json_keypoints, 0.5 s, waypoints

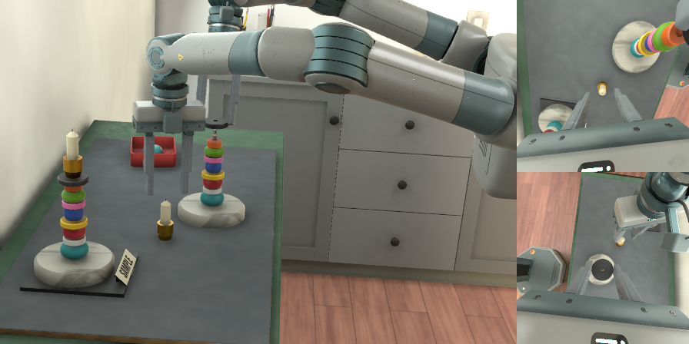R 682 111 225, 0 39 -92, 100 -1 0, 51. L 754 240 120, 1 0 -100, -93 -35 -1, 55. Camera 487 1752 743, 6 -93 -36, -99 -8 6
{"right": {"points": [681.2, 64.0, 335.6, 646.3, 111.3, 225.2, 716.9, 111.0, 225.3]}, "left": {"points": [753.6, 240.1, 239.9, 719.1, 227.1, 119.7, 789.5, 253.8, 120.1]}}

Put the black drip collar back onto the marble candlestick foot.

{"right": {"points": [681.1, 64.4, 330.4, 649.6, 112.3, 220.1, 714.3, 111.4, 220.2]}, "left": {"points": [754.5, 241.1, 207.8, 720.0, 228.0, 87.5, 790.4, 254.8, 88.0]}}
